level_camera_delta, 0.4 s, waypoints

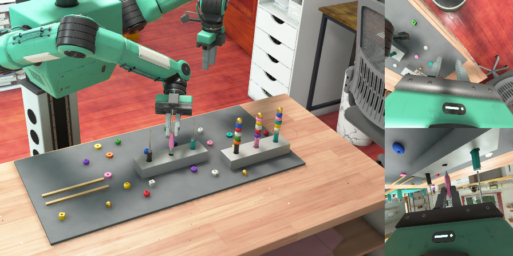R -23 921 1384, -2 53 -85, 100 0 -3, 14. L 88 828 1674, -1 100 0, 47 1 88, 36. Camera 1035, 2 54 84, 100 -4 0

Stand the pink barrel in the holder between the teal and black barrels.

R499505499500500500497 L500500500
